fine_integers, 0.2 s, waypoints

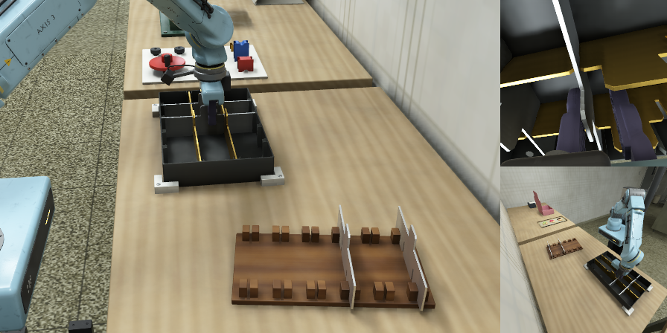R 495 448 53, 0 0 -100, 2 -100 0, 22. Base. Camera 418 -812 635, 11 86 -49, 99 -13 1
49474,44773,5333,31393,377,-48,2201,0,0,0

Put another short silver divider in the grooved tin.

49446,45138,7993,31393,380,-46,2200,2,-24,0
